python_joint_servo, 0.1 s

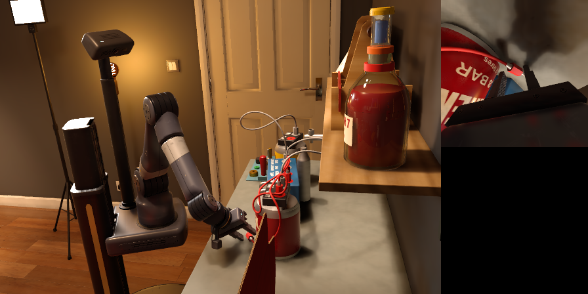R joints 66 36 98 51 62 6, 361 -307 28, 61 32 -72, -79 35 -51, 39. Torso joints 399. Base. Camera 172 -1407 733, 11 94 -34, 99 -14 -8
arm.servo_j([1.160, 0.637, 1.703, 0.894, 1.087, 0.112])
arm.gripper.move(0.039)
torso.move(0.399)
base.move(0.000, 0.000, 0.000)

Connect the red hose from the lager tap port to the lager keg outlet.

arm.servo_j([1.152, 0.647, 1.709, 0.913, 1.078, 0.099])
